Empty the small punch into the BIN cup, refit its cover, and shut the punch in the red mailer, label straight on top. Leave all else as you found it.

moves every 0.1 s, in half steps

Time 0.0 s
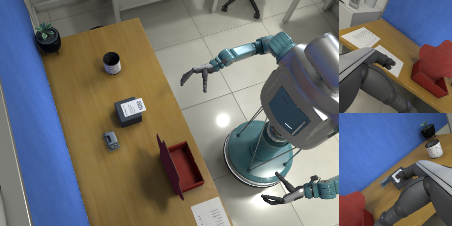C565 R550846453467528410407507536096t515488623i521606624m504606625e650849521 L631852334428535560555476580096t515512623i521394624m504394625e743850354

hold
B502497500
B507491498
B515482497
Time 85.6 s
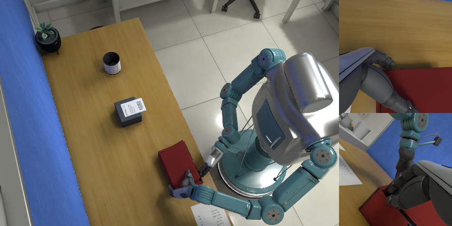C565 R560876354461582459443443441005t515536625i522557626m504555624e602872458 L532874345498566575569447549096t517514622i521394624m503395626e621839306

R507498504 L511518505488500530500m500499500
R513494507m500504502 L510518507484500537500t497497500
R512488514m500505502e500500511 L510518507483500539500t496497500m501499499
R506484522499502501500m500504502e498500520 L509520505485500536500t496498500
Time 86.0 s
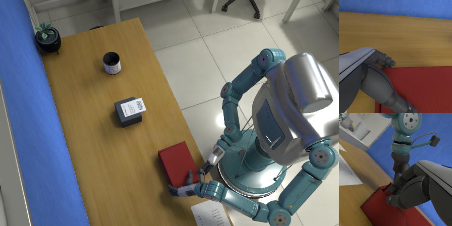C565 R563874357460582459443442441007t515536625i522557626m504559626e603872460 L533877346480571567580472554096t516512622i521394624m504395626e630845302

R505474541497504503500t500498500i499502500m500502500e502502532 L507520504487500531500
R504466562497506506500t500500499i499500499m500498499e505504547 L506518503488500527500t497498500m500499500
R489462581495510509500t500495500i500505500m500503499e507502565 L504512501491500521500t497498500
R470466595492514512500t501499500i500501500m500499500e509498578 L501508501495500514500t497497500
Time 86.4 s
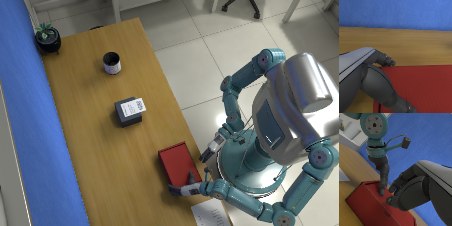C565 R561867371454578458443437447011t515534625i521560625m504560625e604873470 L534880346467572562583490555096t516512622i521394624m504394625e637850302

R456472604492518514500t501495500i500505500m500505500e512492589 L499500499
R446476612490520516500t500496500i500504500e515486594 L499496499t497492502i500504502m500504500
R442480613489518517500 L497480497t497492502i500502501m500503500
R439484613489518517500 L496462496499500501500t498491503i500503501m500505500
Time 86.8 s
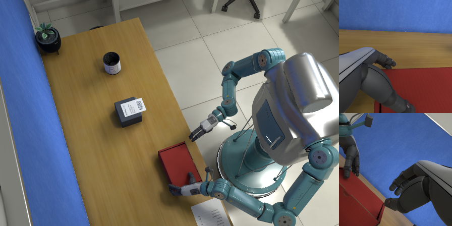C565 R549862395439569460445427459019t515530625i521564625m504564625e607870490 L534877346466571562583492555093t513505624i521397625m504397625e638850302

R438490612490518516500 L498450490494504506500t500498501i500503500
R438498612492516512500e526466580 L504450482490508513500t502499500m500501500
R435506612493514510500e526464574 L508454472488512519500t502501500i500503500
R430512611493512510500e532470559 L511456469485514522500t502487501i500510502m500506500
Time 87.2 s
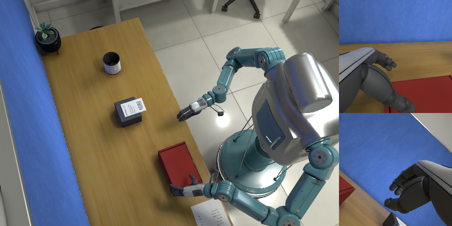C565 R534861420430560463448420470020t515530625i521564625m504564625e613863508 L535867341463572558587504550088t515503625i521401625m504399625e640846297

R429518609493512510500e539482537 L513458469485514522500t501499500i500504500m500503500
R432520609495512509500 L512462470486512520500t500500499i500503500m500505500
R433518608495512509500 L508472477490510516500t500502499i500501499m500505500
R432518606495512511500 L505482486493506510500t500499499i500503500
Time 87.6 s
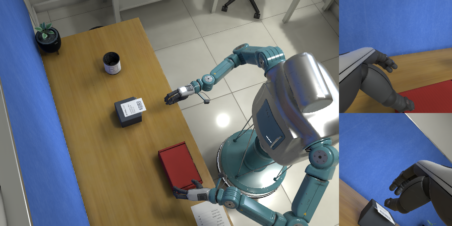C565 R519864443423553466451415478020t515530625i521564625m504564625e622861513 L537860336458572555589521541078t515499625i521407626m504406625e645842291

R444516588495512509500 L503492491t500497500i500504500m500505500
R462514560496508504500 L501498496i500501500m500501500
R478506532 Lt500480500i500512500m500507500
R492502512 Lt500498500i500501500m500502500
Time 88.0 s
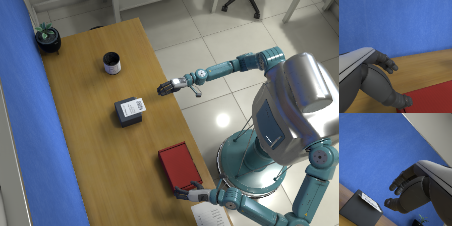C565 R512867455420550468453414482020t515530625i521564625m504564625e626867505 L537859335457572554589522541060t515488625i521415626m504411625e646841291

R500498503501502501500
hold
R500500500 Lt500502500i500499500m500501500
R494506497 Lt500499500m500501500
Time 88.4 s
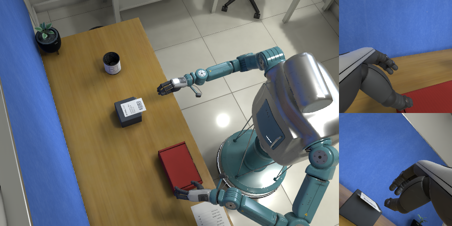C565 R512867455419550469454413482020t515530625i521564625m504564625e627867505 L537859335457572554589522541068t515495625i521411626m504411625e646841291

R486512495 Lt500501500i500499500
R471526489 Lt500497500i500503500m500505500
R454540484 Li500504500
R447544480 L500500500500502500500m500505500
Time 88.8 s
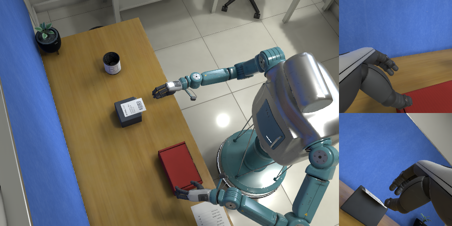C565 R504873452419550469454413482020t515530625i521564625m504564625e623872495 L537859335457572554589522541062t515492625i521414626m504416625e646841291

R447540480 Lt500496500i500504500m500505500
R454530481 L500500500i500504500m500505500
R459518483 Lt500496500i500505500m500505500
R463508487e465500467 Lt500492500i500504500m500505500
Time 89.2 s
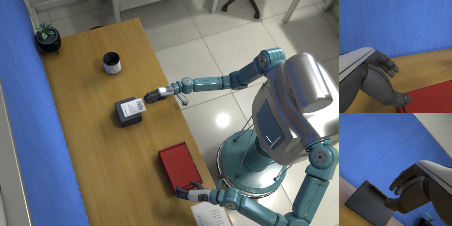C565 R494879448419550469454413482020t515530625i521564625m504564625e615875480 L537859335458572555589522540052t515488625i521419626m504422625e646841290

R467504488e468498472 Lt500496500i500505500m500505500
R474502489 Lt500496500i500505500m500505500
R483500495 Lt500496500i500506500
R491500497 Li500505500
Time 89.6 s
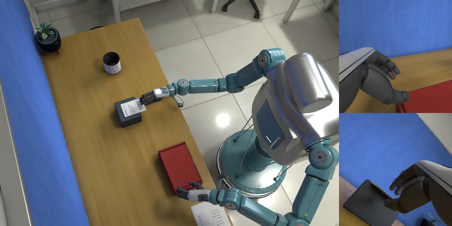C565 R489879446419550469454413482020t515530625i521564625m504564625e609874476 L537859335458572555589522540040t515482625i521426626m505427625e646841290

Lt500499500i500502500
Lt500496499i500504499m500502499
Lt500497500i500501500m499500500
Rt500503500i500499500m500499500
Rt500507500i500495500m500495500 Li500499500m500499500
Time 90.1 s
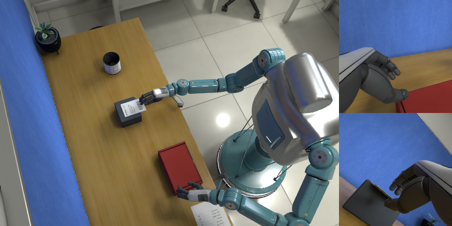C565 R489879446419550469454413482019t515530625i521564625m504564625e609874476 L537859335458572555589522540035t515478625i521428626m504428625e646841290

Ri500495500m500495500
Rt500506500i500494500m500495500
Rt500506500i500494500m500495500
Rt500505500i500494500m500495500
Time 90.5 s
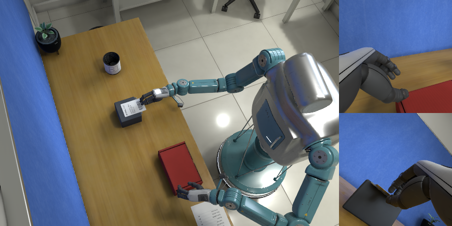C565 R489879446419550469454413482004t515538625i521557626m504558626e609874476 L537859335458572555589522540035t515478625i521428625m504428625e646841290

Rt500505500i500494500m500494500
Rt500502500i500498500m500494500
Rt501506498i500497498m500499499
Rt501511496i499495497m500499498
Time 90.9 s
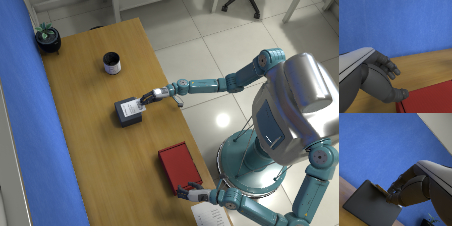C565 R489879446419550469454413482000t515539626i521554626m504554626e609874476 L537859335458572555589522540035t515478625i521428625m504428625e646841290

Rt501514494i499493497m500498497
Rt501512496
R501500501t501510496
R506498503
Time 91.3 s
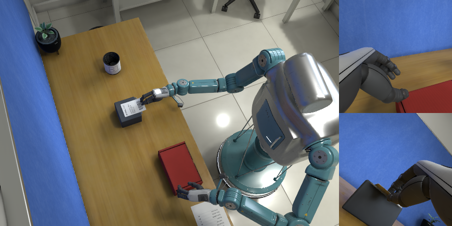C565 R489879446419550469454413482000t515542624i521554626m504555625e609874476 L537859335458572555589522540035t515478625i521428625m504428625e646841290

R511494505
R520488508
R534478513t501509497i500492497
R541470517
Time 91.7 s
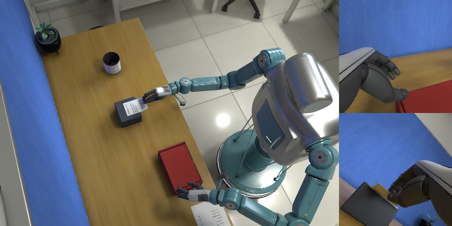C565 R493876448419550469454413482000t515543624i521554626m504555625e613874482 L537859335458572555589522540035t515478625i521428625m504428625e646841290

R550462520
R557456521
R559454523
R557450521
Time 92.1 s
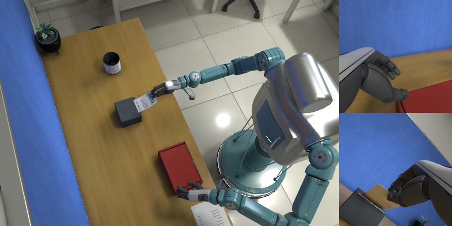C565 R505867453419550469453413482000t515543624i521554625m504555625e620868503 L537859335458572555589522540035t515478625i521428625m504428625e646841290

R557440521
R556430520
R549430497e500432572
R543440466e481446546
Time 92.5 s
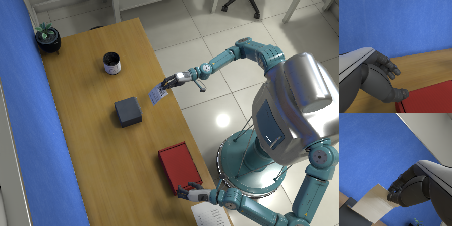C565 R517853456419550469453413482000t515543624i521554625m504555625e623854521 L537859335458572555589522540035t515478625i521428625m504428625e646841290

R535462428e463482507
R527482399e453524466
R523494381e450552433
R524500374e454562412
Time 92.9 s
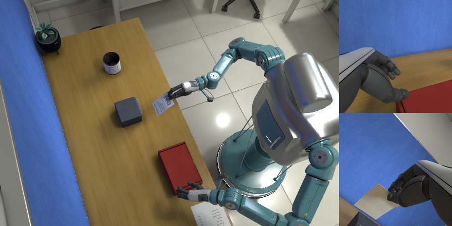C565 R524848436419550469453413482000t515543624i521554625m504555625e614856516 L537859335458572555589522540035t515478625i521428625m504428625e646841290

R524500371500498500500e461562399
R523500372e468558389
R523500372e476550383
R524502374500498500500e485540380
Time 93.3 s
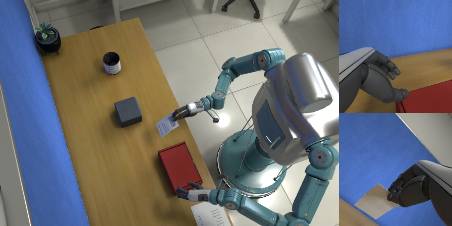C565 R529848408419550469453413482000t515543624i521554625m504555625e607869492 L537859335458573554589522540035t515478625i521428625m504428625e646841290

R525500372e490528380
R523500372e494518381
R523500375e499508383
R523502378499498499500e503500390
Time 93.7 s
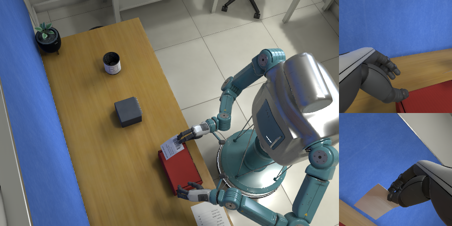C565 R534849381419550469454413481000t515543624i521554625m504555625e605873465 L537859335458572555589522540035t515478625i521428625m504428625e646841290

R520500401e504494412
R514500430500498500500
R506500464
R503502489
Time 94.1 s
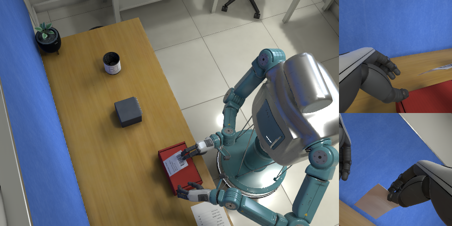C565 R537849364420550468454413481000t515543624i521554625m504555625e606872451 L537859335458572555589522540035t515478625i521428625m504428625e646841290

hold
hold
R500500500
hold
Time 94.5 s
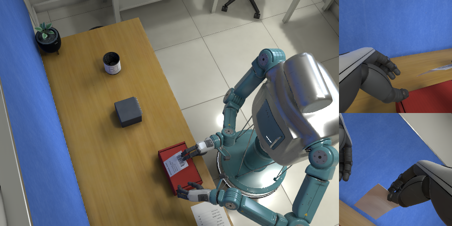C565 R537849364420550468454413481000t515543624i521554625m504555625e606872451 L537859335458572555589522540035t515478625i521428625m504428625e646841290

R500504500 Lt500497499i500503500m500503500
R504514501499502499500 Lt500495499i500502500m500501500
R510528504499504499500 Lt500499500i500501500
R516542507497506500500 Lt500497500i500504500m500504500
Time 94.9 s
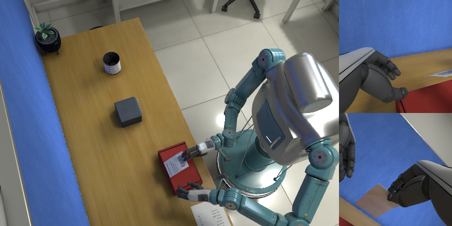C565 R539853365419550469453414483000t515543624i521554625m504555625e608873451 L537859335458572555589522540031t516475624i521430625m504429625e646841290

R517550508497506500500 L499502504t500498500i500502500m500501500
R514546505 L493506516t499500500i500501500
R510538504 L487512531t499498500i500502500m500503500
R514532505 L478518549500502500500t500497500m500501500
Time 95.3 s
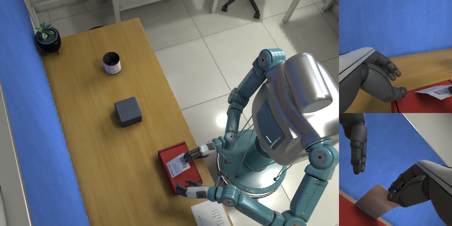C565 R542862366419550470453413485000t515543624i521554625m504555625e613875453 L535861340458572555589522540026t515473624i521433625m504432625e644843293

R519530507 L473524560500504500500t500501500i500501500
R520532508 L473526563t500499500i500501500m499500500
R516534507e506504514 L476526560500502500500t500496499i500503499m500502500e467522538
R511536505e503502511 L484532546t500499500i500501500m500503500
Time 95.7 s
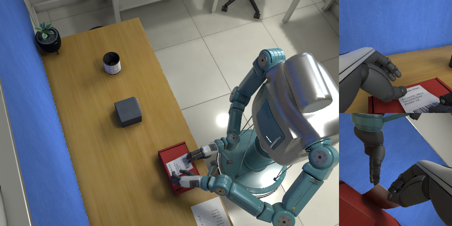C565 R545869368419550470453413485000t515543624i521554625m504555625e615876456 L530866353459572556590521538021t515471624i521436625m504433625e636848301

R507532504t500508498i499492497m501496499e503502508 L491538527t500498500i500502500m500501500
R507526501 L499542513t500502500i500499500
R504518501 L502540504t500501500i500499500m500501500
R501512501 L501530501m500501500
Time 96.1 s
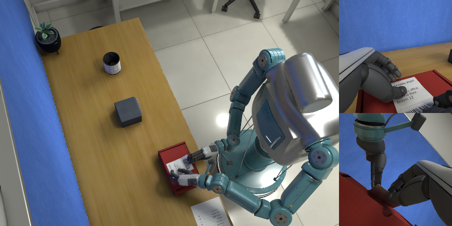C565 R547874368419550470453413485000t515543625i521553625m505554625e616876457 L529875355459572556590522538022t515472624i521435625m504434625e636852305

R499508499 L500520500
L500512500
R497500500 L500514500
Rt501509496m500497498
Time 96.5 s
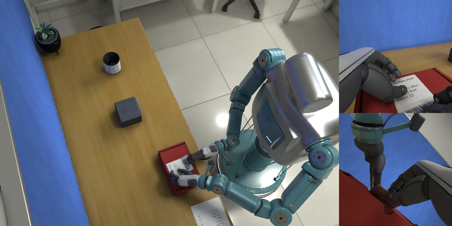C565 R546875368419550470452413485000t515542625i521553625m505554625e616876457 L529876355459572556590522538021t517471624i521435625m504435625e636853306

Lt498502501
Lt498498500i500501500
L500512500499500499500t499494499i500504499m500502500
R499500499t501506498i499495498m500498499 Lt499491497i500506498m500503499
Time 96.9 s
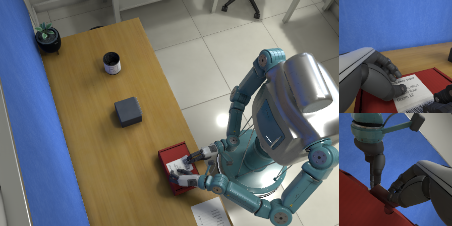C565 R546875368419550470452413485000t515542624i521553625m505554625e616876457 L529876355459572556590523538016t516467623i521437624m504435625e636853306

Rt500501500i500499500m500499500 Lt499494499i500505499
R497498500500500497500t500499500i500501500m500501500 Lt499506501i500496501m500499501
R496496499501500493500t500498500i500502500m500502500
R496496499501500487500t500501500i500500499m500500499 Lt499507502m499498502
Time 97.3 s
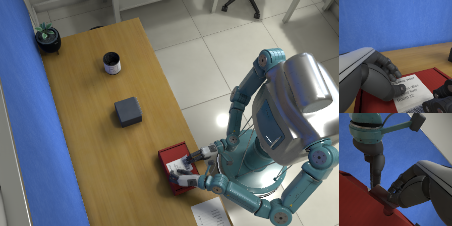C565 R546874368421553470449415484000t515541624i521554625m505556625e616876457 L529876355458572556590523538018t516468623i521435625m505436624e636854306

R494494500504500479500t500499500i500501500m500501500 Lt499505502
R492494500505500472500t500496500i500504500m500504500 Lt499505501m499498502
R490494499506500467500t499487499i500510500m500510500 Lt499505501
R490496499506498464500t499485499e484492482 Lt498505501
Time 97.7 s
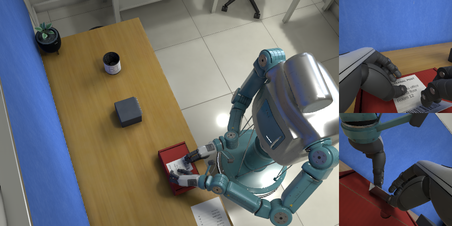C565 R545874368434570472432429481013t515534624i521561625m505562625e617876454 L529876355458572556590523538020t516470624i521435625m504436625e637854306

R489498497508498463500t499486500m500505501e459486488 Lt498505501m500497502
R490498499508496463500t499491500e450484488
R492500500508496463500e446480490
R494502500506496462500t499498500e447478488 Lt497505500m499496501
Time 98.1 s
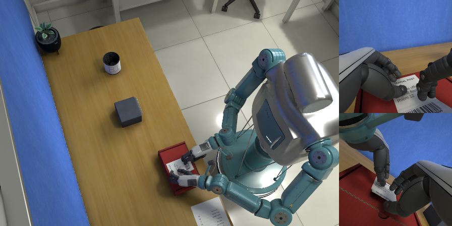C565 R543874367456586475416451476026t515524624i521564625m504565626e607873451 L529876355458572556590523538020t516470624i521435625m504436625e637853306

R494502500506496462500e442472491 Lt497506500
R496502499506494462500t500502501e436468494
R493504499508494463500t500505501e442466494
R493506499506496464500e449466493 Lt497505501m500496502
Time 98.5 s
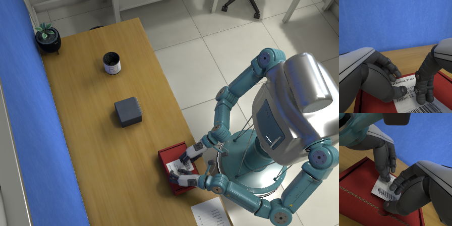C565 R544876368482596479407477471024t515526625i521564625m504565626e595866450 L529876355459572556590523538022t516472624i521435625m504435625e636853306

R493506499506496467500t500504500e457468492
R494506500505496474500
R497502500504496482500 Lt496505501
R499502499501498487500
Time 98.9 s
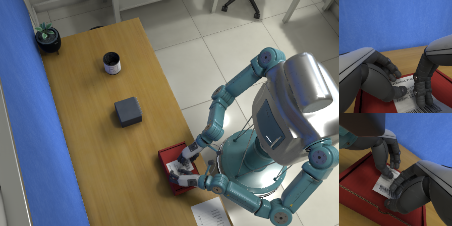C565 R543876368500598482406494468021t515529624i521564625m504566626e589861448 L529876355459572556590523538022t516471624i521435625m504434626e636853306

R501502499
R506502500
R509502503m499498500e495498509
R510502504e490496513
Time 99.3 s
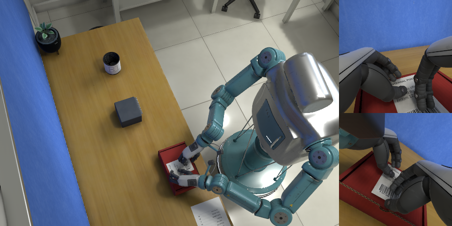C565 R545876368501598482406495468020t515529625i521564625m504565626e588861448 L529876355459572556590522538022t516471624i521435625m504434626e636853306

R509498505e489496512 Lt495506501
R511498503m501500500e492498509
Rm501501500 Lm499498500
R501500501 Lm499499500
